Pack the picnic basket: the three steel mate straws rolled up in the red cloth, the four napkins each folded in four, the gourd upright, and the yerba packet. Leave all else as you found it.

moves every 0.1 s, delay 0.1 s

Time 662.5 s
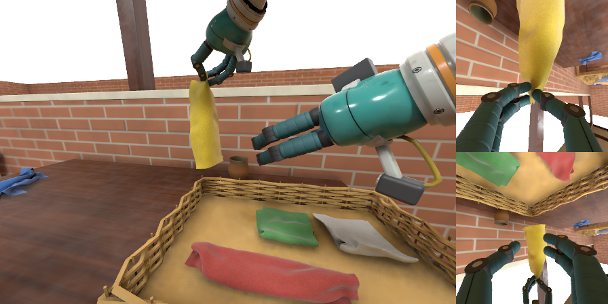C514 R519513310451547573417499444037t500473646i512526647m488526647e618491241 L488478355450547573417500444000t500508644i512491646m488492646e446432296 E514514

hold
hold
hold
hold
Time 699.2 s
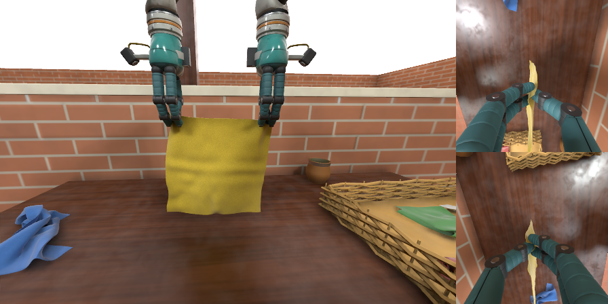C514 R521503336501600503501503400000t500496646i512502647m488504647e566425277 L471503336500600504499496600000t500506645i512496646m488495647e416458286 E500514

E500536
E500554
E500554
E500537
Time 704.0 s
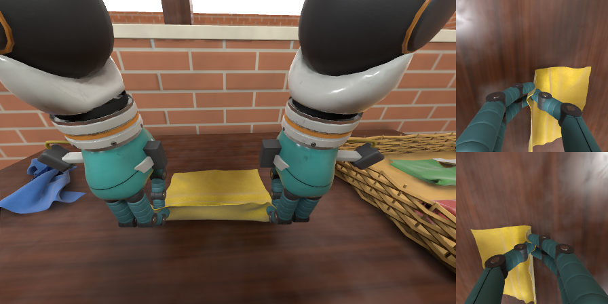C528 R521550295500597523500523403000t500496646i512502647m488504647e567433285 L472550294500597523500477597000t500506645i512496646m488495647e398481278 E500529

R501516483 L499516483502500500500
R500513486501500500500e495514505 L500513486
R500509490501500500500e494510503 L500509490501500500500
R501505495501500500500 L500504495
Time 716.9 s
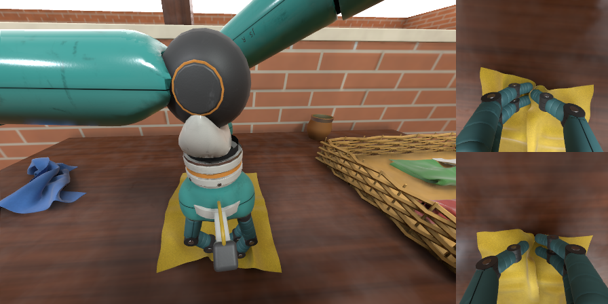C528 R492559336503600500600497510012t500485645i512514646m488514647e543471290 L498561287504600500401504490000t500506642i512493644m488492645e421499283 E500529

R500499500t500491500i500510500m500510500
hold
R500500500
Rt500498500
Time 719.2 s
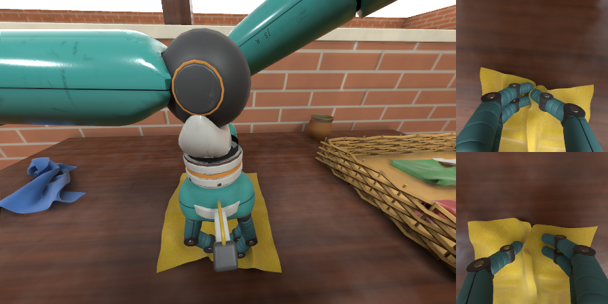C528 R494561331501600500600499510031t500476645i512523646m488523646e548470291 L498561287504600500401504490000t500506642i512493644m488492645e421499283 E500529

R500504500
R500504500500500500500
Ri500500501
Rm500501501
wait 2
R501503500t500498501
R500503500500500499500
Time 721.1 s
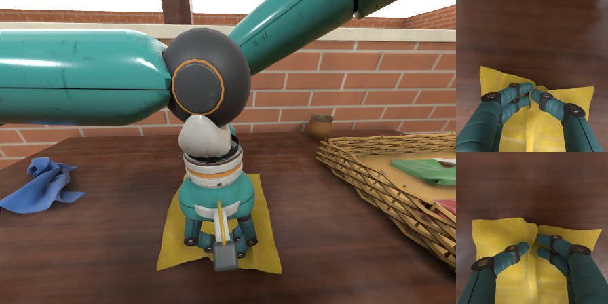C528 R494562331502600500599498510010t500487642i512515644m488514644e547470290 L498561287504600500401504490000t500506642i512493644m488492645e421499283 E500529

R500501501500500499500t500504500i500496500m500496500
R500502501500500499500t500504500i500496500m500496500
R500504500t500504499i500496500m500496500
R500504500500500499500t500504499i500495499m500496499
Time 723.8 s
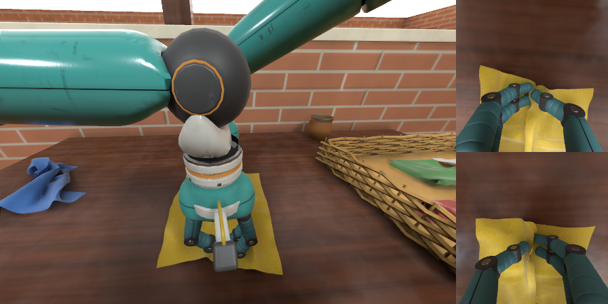C528 R496560331501600500600499509011t500486645i512513646m488513646e550469291 L498561287504600500401504490000t500506642i512493644m488492645e421499283 E500529

R502502500499500501500
R501504500499500502500t500499500
R500504500
R500504500
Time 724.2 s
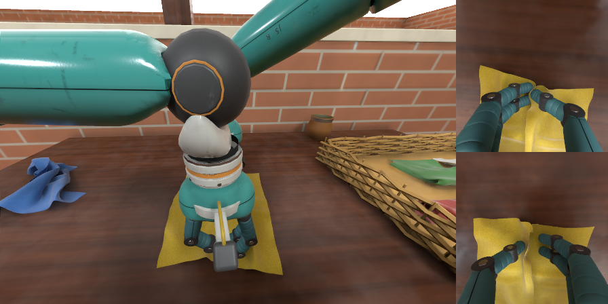C528 R497560331499600499600501509021t500480646i512518646m488518647e552469291 L498561287504600500401504490000t500506642i512493644m488492645e421499283 E500529

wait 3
Rm500501500
hold
hold
R500502500
R500503500
hold
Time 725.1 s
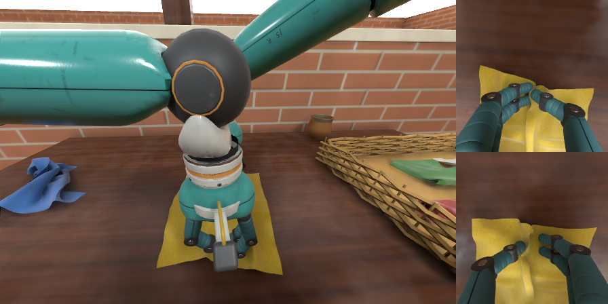C528 R497561331499600499600501509021t500481645i512518646m488518646e551470291 L498561287504600500401504490000t500506642i512493644m488492645e421499283 E500529

Ri500501501
R500503500
hold
hold
R500503500500500500500m500502501
R500503500500500499500
Rt500499500
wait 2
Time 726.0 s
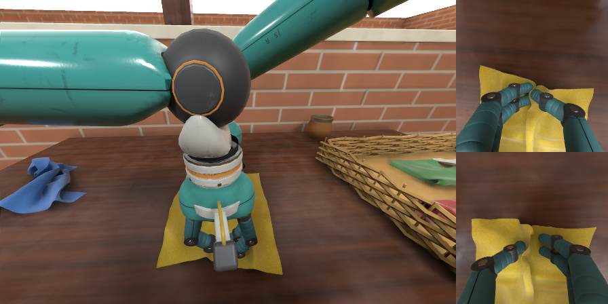C528 R497561331500600500600500509021t500481645i512518646m488518646e551470291 L498561287504600500401504490000t500506642i512493644m488492645e421499283 E500529

hold
R500502500500500499500
Ri500502501
R500503500500500499500
hold
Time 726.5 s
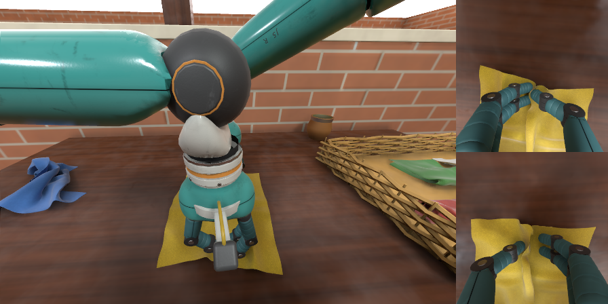C528 R497561331501600500600499508021t500480645i512518647m488518647e550469291 L498561287504600500401504490000t500506642i512493644m488492645e421499283 E500529

hold
Rt500499501
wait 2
Rt500500501i500500501m500501500
R500503500t500505499i500496499m500496499
R499503500500499499500t500510496i500492497m500491497
R498503500t500513495i500489496m500488496
R498502500500500499500t500510496i500491497
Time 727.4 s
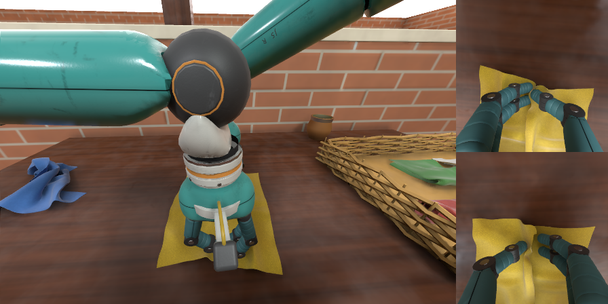C528 R496561331501600500600499509013t500485644i512515646m488515646e550470291 L498561287504600500401504490000t500506642i512493644m488492645e421499283 E500529

R498501500
R497502500t500504499i500495499m500496499
R497503500
R497503500500500499500t500504499
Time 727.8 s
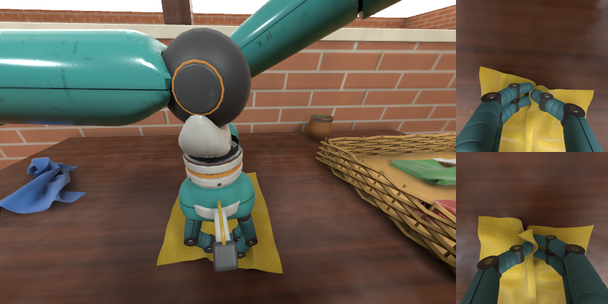C528 R495562331502600500600498509000t500493641i512508644m488508643e548470291 L498561287504600500401504490000t500506642i512493644m488492645e421499283 E500529

R497504500m500496500
R497504499i500495499
hold
Rt500504499m500496499
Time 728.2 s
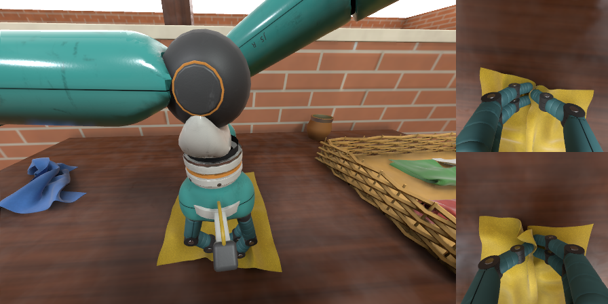C528 R494562331503600501600497509000t500494641i512509644m488508644e546471290 L498562287504600500401504490000t500506642i512493644m488492645e421499283 E500529

R499504499i500494499
R499503499t500505499m500495499
Rt500505498i500494498
Ri500493498
Rt500506498m500494498
hold
R500503500 L499503500
R500499500 L499498501
R500493499499500500500i500492497 L499492501
R499484500t500507497m500493498 L500483501t500494498
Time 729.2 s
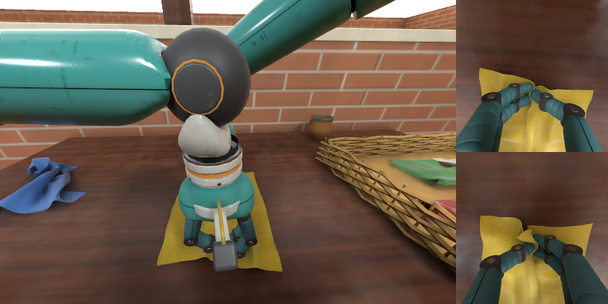C528 R494561331503600500600497509000t500494643i512508646m488507645e547470291 L498561287504600500401504490000t500506642i512493644m488493644e421499283 E500529

R499478500 L500477500
R497477499 L497476499500501501500m500506498
R495478499 L494477499i500505498
R492480499t500508497 L492478499t500494497
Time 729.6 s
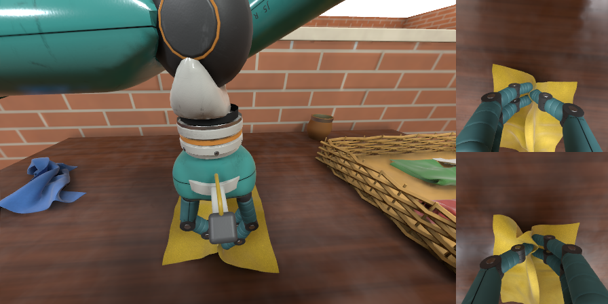C528 R493552331503600500600497509000t500494643i512507645m488506645e548464291 L497552287503600500400503491000t500505643i512493644m488493645e421494284 E500529

R489481499499500501500 L489479499i500506498
R487482498i500492497m500493497 L487480499500500501500
R486482498500500501500 L486481499
R485483498t500508496 L486481499499500501500
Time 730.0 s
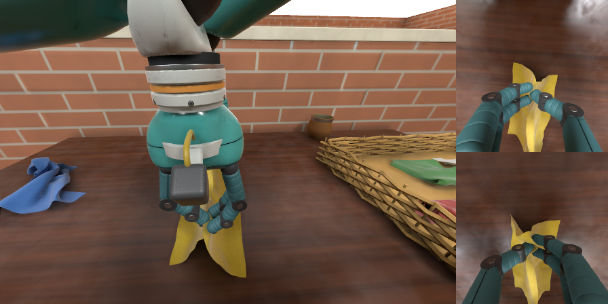C528 R489543330502600499600498509000t500494643i512507645m488507646e546460290 L493542286503600501400503491000t500505643i512493645m488493645e417488285 E500529

R484484498500500501500 L484482498
R482485498 L482484498500500501500
R482487499500500501500 L481486498500500502500
R484490498 L484490499
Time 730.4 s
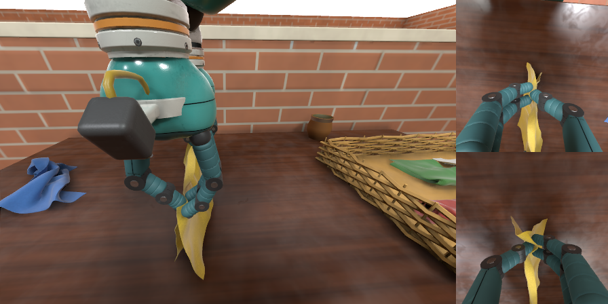C528 R482536330501600500600499509000t500494643i512507646m488507646e541457289 L486534286502600500400502491000t500505643i512493645m488493645e411483284 E500529

R489494499 L489494499
R494498500 L494497499
R498500500
hold
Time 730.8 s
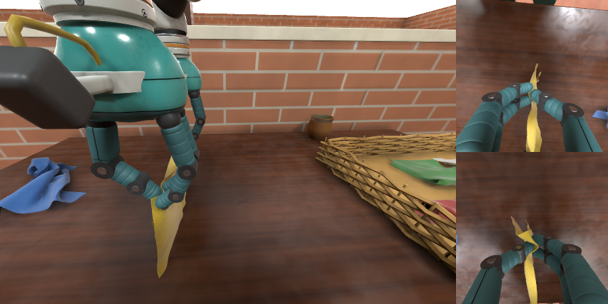C528 R477533329500600500600500509000t500494643i512507646m488507646e536457288 L480531285500600500400500491000t500505643i512493645m488493645e406481282 E500529

hold
hold
hold
hold
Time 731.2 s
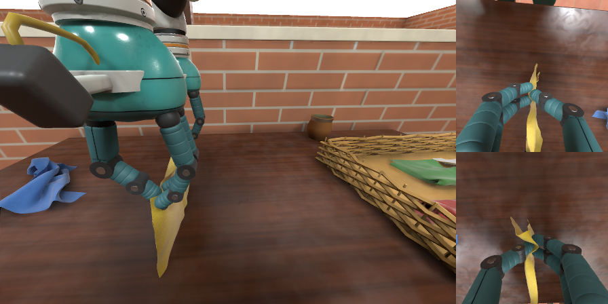C528 R476533329500600500600500509000t500494643i512507646m488507646e536457288 L480531285500600500400500491000t500505643i512493645m488493645e406480282 E500529

hold
hold
hold
hold
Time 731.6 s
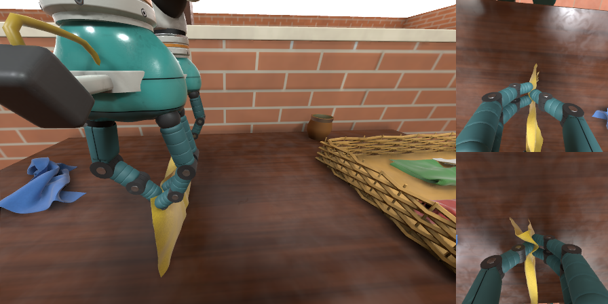C528 R477533329500600500600500509000t500494643i512507646m488507646e536457288 L480531285500600500400500491000t500505643i512493645m488493645e406481282 E500529

hold
hold
hold
hold
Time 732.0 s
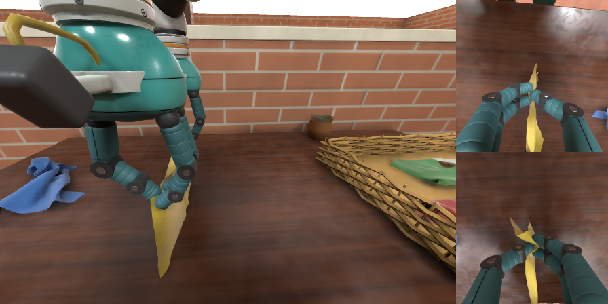C528 R477533329500600500600500509000t500494643i512507646m488507646e536457288 L480531285500600500400500491000t500505643i512493645m488493645e406481282 E500529

hold
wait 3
R504503500500500501500 L504503501500500501500
R508506501500500502500 L508506501
R513510502500500503500 L513510501499500502500
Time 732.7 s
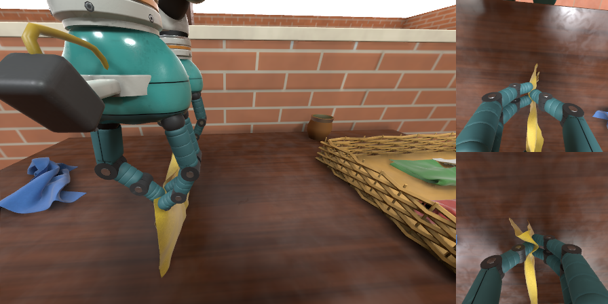C528 R478534329499600500600501509000t500494643i512507646m488507646e537457288 L482532286499600500400499491000t500505643i512493645m488493645e407481283 E500529

R516512502500500503500 L517512501499500503500
R519512502499500503500 L519512502500500504500
R520511502499499504500 L519511502500500505500
R520511502500499505500 L520511502500500505500
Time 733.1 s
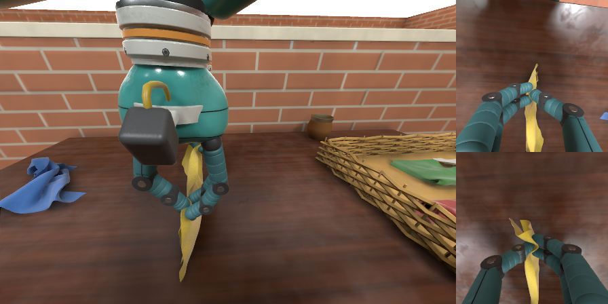C528 R485539330495600499599505509000t500494643i512507646m488507646e546458290 L489537286494600499401494491000t500505643i512493645m488493645e416483286 E500529

R520511502500500506500 L520511502500500504500e528495508
R519510502499500505500 L519510501500500505500e528489508
R519511502499500505500 L519510501500500505500e530493505
R519511502499500506500 L519511502499500505500
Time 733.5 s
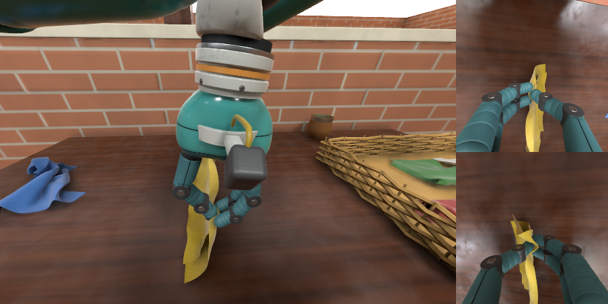C528 R493543331487599498599513509000t500494643i512507646m488507646e558460291 L497541287486599499401486491000t500505643i512493645m488493645e429482289 E500529

R519512502499500506500 L519513502499500506500
R518513501500500506500 L519513502500500506500
R517512502500500507500 L519513502500500506500
R517512502499500507500 L518513501500500506500
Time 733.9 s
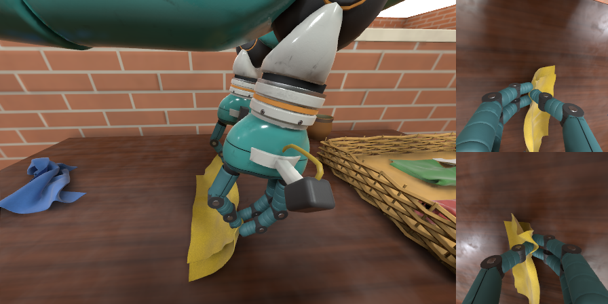C528 R501549331477597498597523509000t500494643i512507646m488507646e569464291 L505547288477597498403477491000t500505643i512493645m488493645e443483290 E500529

R516512501499500506500 L518513501500500506500
R516512501500500506500 L518513502500500506500e533498495
R516512502500500507500 L518514502499500507500e535493494
R516512502499500507500 L518514502499500507500e534498492
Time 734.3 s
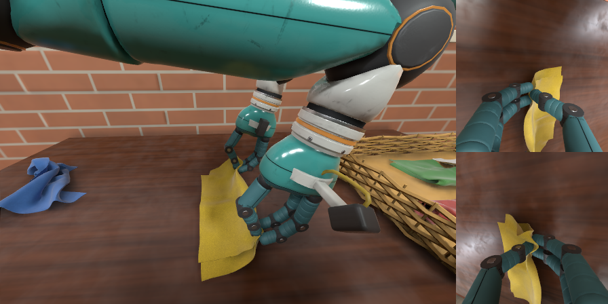C528 R508554332468595497594532509000t500494643i512507646m488507646e579469289 L513553288468595497406467491000t500505643i512493645m488493645e457484288 E500529

R516512501499500506500 L517514501500500506500e531505490
R512509501500500505500 L513511501500500504500
R508505501500500503500 L509507501500500502500
R504504500 L505504500500500501500
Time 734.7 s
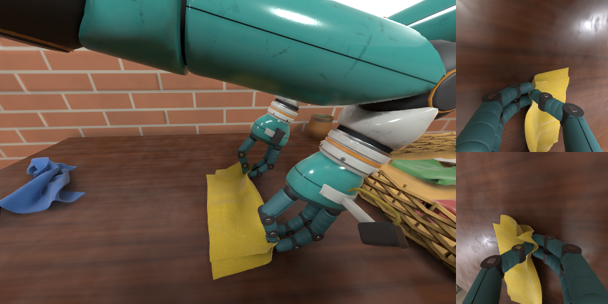C528 R514558333460591496591540509000t500494643i512507646m488507646e586475287 L520558289460591496409460492000t500505643i512493645m488493645e470485284 E500529

hold
hold
hold
R500500500500500499500 L500500501501500499500
R501500500500500498500t500505498i500494498m500495498 L501500501500500497500t500495498i500505499
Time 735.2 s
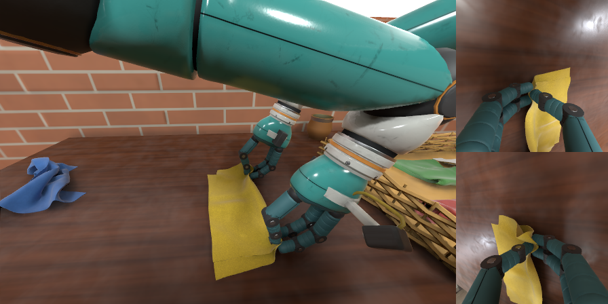C528 R515559333459591496591541509000t500494643i512507646m488507646e587476286 L520559289459591496409459492000t500505643i512493645m488493645e473485283 E500529

R502500500500501496500t500498500i500501500m500501500e495491502 L501500500500500495500t500498499i500502499m500503499
R503500500501501494500t500493502i500505501m500506501 L502500500501500494500t500505502i500496501m500497501
R504498501501500493500t500486502i500512501m500512501 L504499500501501494500t500512502i500490501m500490501
R506499500500500493500t500492502i500506501m500507501 L504499500500501494500t500510503i500492502m500492502
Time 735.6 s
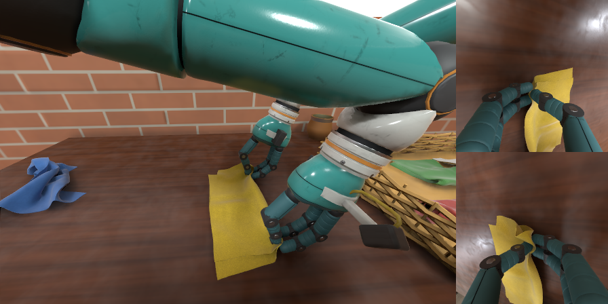C528 R516559333465594497593535508000t500492644i512508646m488508646e585473287 L521559289465594497407465491000t500507643i512493645m488493645e469485284 E500529

R507499501501500494500t500490500i500509500m500510500 L505499500501500493500t500511501i500490501m500490501
R507499501501500494500t500497500i500504500m500504500 L505499500501500493500t500505500i500495500m500495500
R509498501500500493500t500494500i500507500m500507500 L505499500500500494500t500506500i500494500m500494500
R509497500500500494500i500504500m500504500 L506498501500500494500
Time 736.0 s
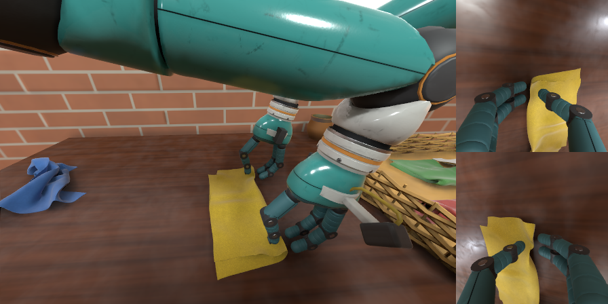C528 R519558333474597498596526508022t500480645i512518647m488519646e583470288 L523558289475597498404475492020t500519645i512482646m488482647e466486285 E500529

R508498501501500495500t500496500i500504500m500504500 L506498501501500495500t500504500i500496500m500496500
R507499501501500496500 L504498501501500496500
R504499500500500498500 L503499500
R501499500
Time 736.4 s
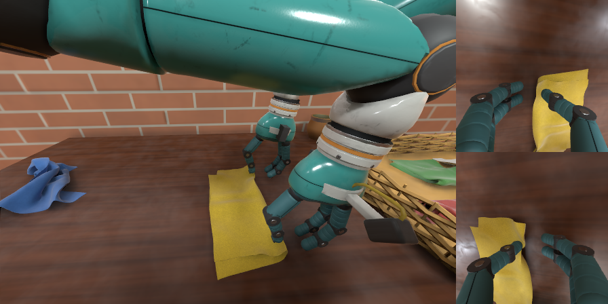C528 R522558333482598499598518509031t500476646i512523647m488523647e582467288 L526558289482598499402482491029t500524645i512478646m488478647e463486286 E500529

hold
hold
R500494500500500498500t500499500i500501500m500501500 L499494500500500498500i500499500m500499500
R500488500500500495500t500498500i500502500m500502500 L499488499500500495500t500502500i500498500m500498500
